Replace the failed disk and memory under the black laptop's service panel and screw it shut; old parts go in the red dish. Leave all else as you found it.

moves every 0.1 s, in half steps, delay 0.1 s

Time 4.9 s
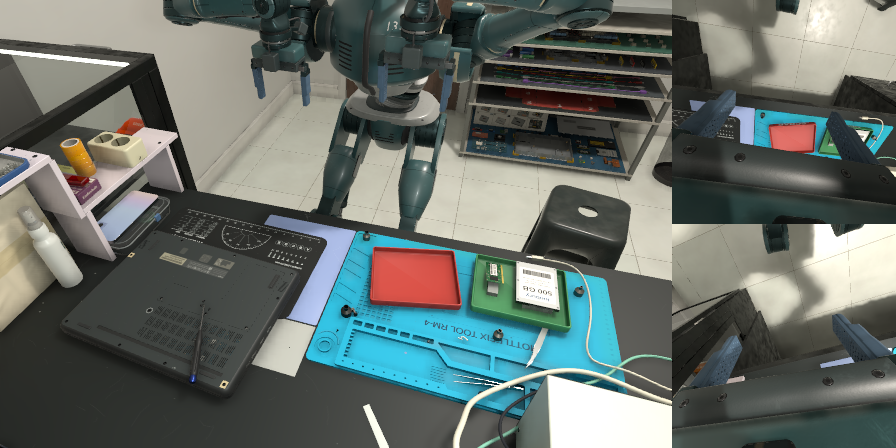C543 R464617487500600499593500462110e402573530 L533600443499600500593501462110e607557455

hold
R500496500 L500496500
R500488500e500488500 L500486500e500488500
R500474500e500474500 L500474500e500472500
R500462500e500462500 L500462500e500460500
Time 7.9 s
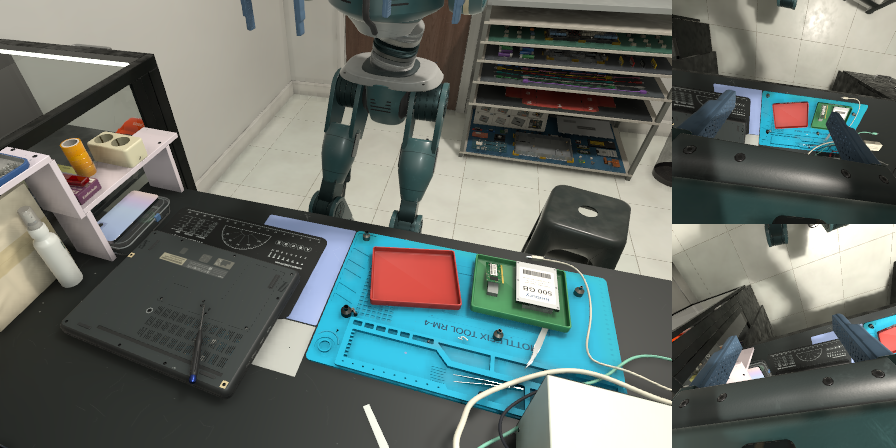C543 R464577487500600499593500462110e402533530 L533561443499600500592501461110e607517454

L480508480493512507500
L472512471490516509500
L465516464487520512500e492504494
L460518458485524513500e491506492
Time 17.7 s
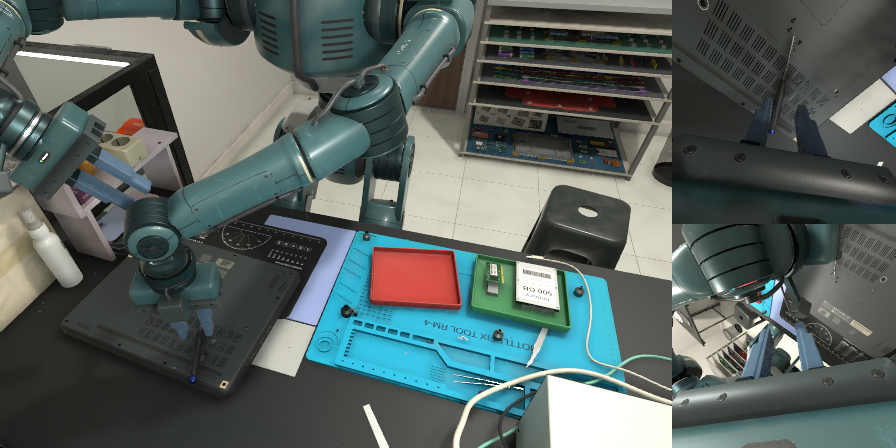C543 R430590361560579514423561482028e379543427 L442643343501600501599499510028e508567371

L494516503501500499500
L491528502
L493536501500500497500
L497534500
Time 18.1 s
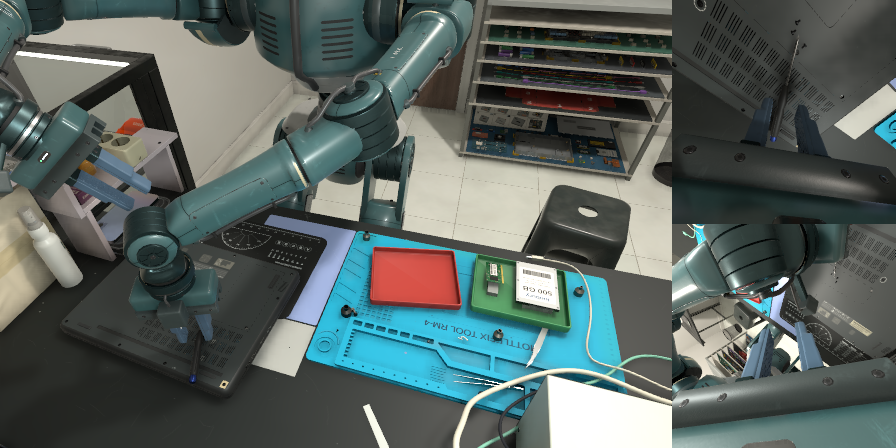C543 R430590361560579514423561482028e379543427 L441648344502600502599498510028e506570373

L499522501500500500500
L500512500
L500504500500500500472
L500500500
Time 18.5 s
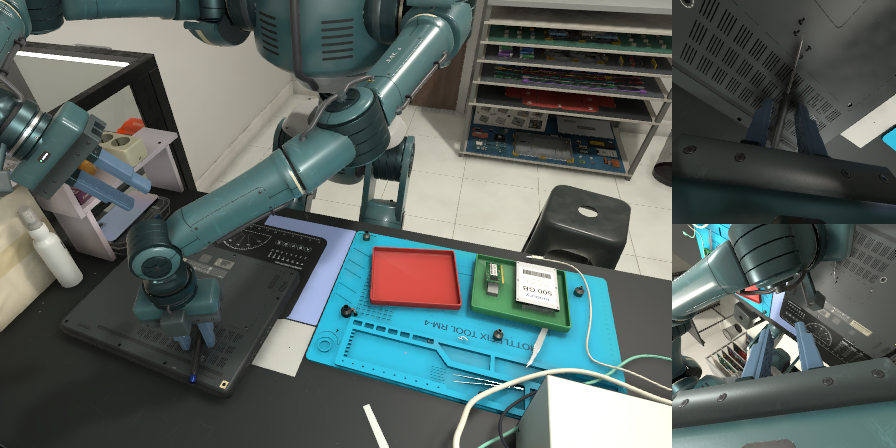C543 R430590361560579514423561482028e379543427 L441652344502600502599498510027e503573375

hold
hold
hold
hold
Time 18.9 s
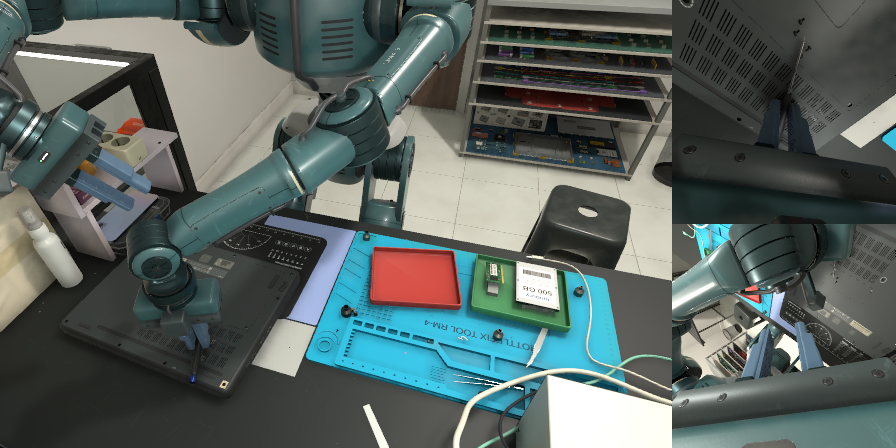C543 R430590361560579514423561482028e379543427 L441652344502600502599497510011e503573375

L500498500
L500488500
L500476500
L501462504500508506500
L505452509497518511500
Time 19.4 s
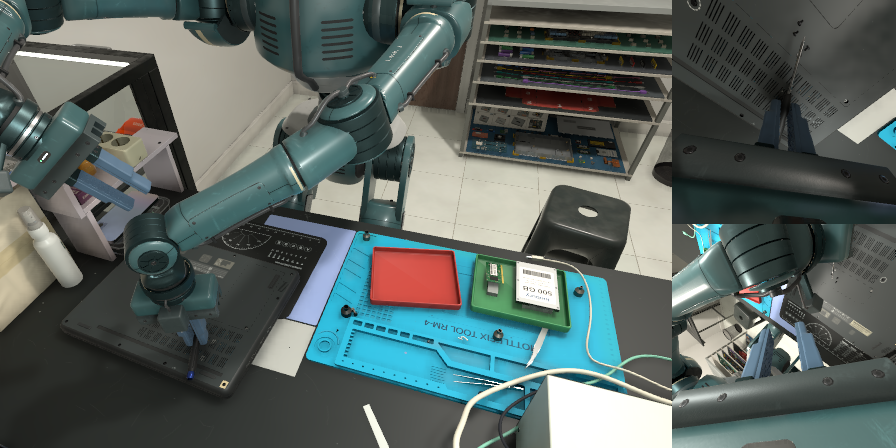C543 R430590361560579514423561482028e379543427 L441649344502600502600498510011e504572374

L509452516492534521500
L513458526488548529500
L515460535481558536500
L516458539475566538500
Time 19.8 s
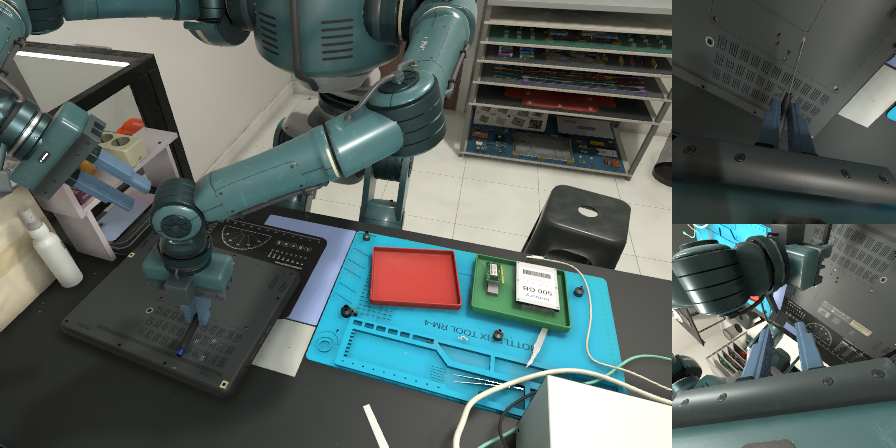C543 R430590361560579514423561482028e379543427 L443639348484599496597515481011e519564366

L517458543468568539500
L517458543462568539500
L517458543458566537500
L519458542453562534500
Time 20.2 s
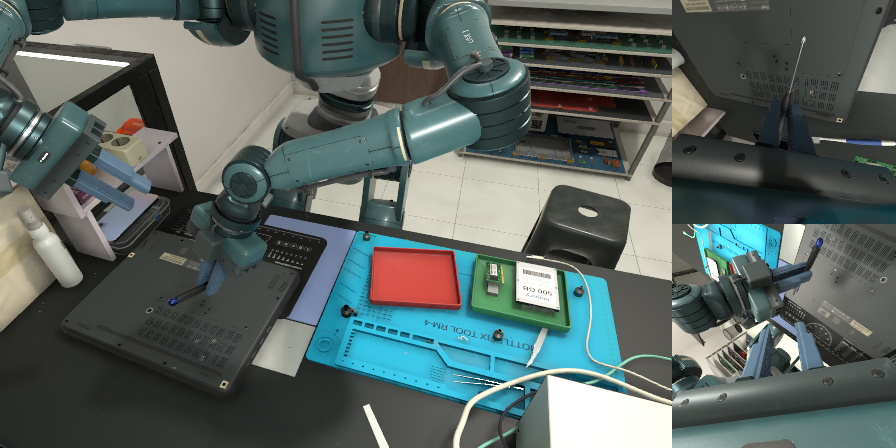C543 R430590361560579514423561482028e379543427 L446630356453587488569528433011e542559362

L519458542449556532500
L519460539449550530500
L514468531458538524500
L509478519469524517500
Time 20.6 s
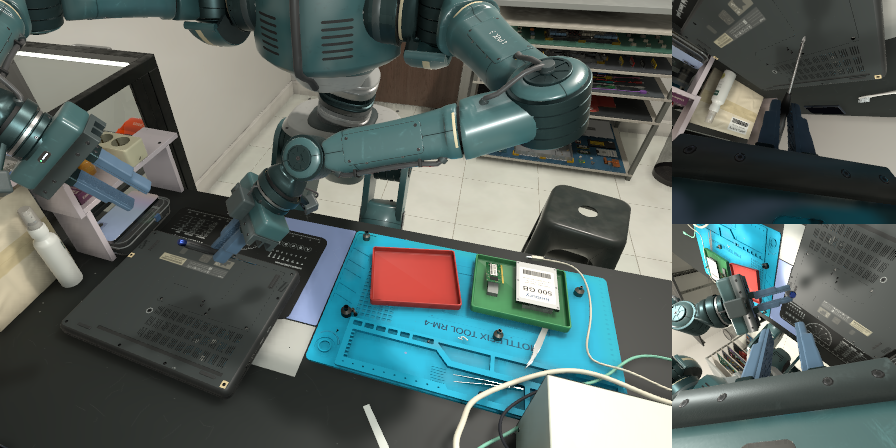C543 R430590361560579514423561482028e379543427 L451621365427566483529506404011e562562364

L505488509484512509500
hold
L500500500499500501500
hold
